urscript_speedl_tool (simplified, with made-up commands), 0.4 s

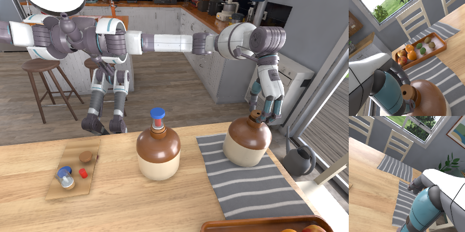R -701 190 446, 0 100 0, -5 0 -100, 119, tips 21 -14 152, 30 130 154, 6 130 155. L 318 375 476, 0 100 0, -21 0 98, 38, tips 21 -29 153, 30 -86 154, 6 -88 154. Base. Camera 604, 2 64 77, 100 -4 0

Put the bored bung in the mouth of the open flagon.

right: speedl(in_tool([0.000, 0.000, 0.000, 0.00, 0.00, 0.00]), a=5)
right: rq_move(0)
right: set_thumb([0.000, 0.000, 0.000])
right: set_index([0.000, 0.000, 0.000])
right: set_middle([0.000, 0.000, 0.000])
left: speedl(in_tool([0.000, 0.000, 0.020, 0.00, 0.00, 0.00]), a=5)
left: rq_move(206)
left: set_thumb([0.000, 0.000, 0.000])
left: set_index([0.000, 0.000, 0.000])
left: set_middle([0.000, 0.000, 0.000])
set_base([0.000, 0.000, 0.000])
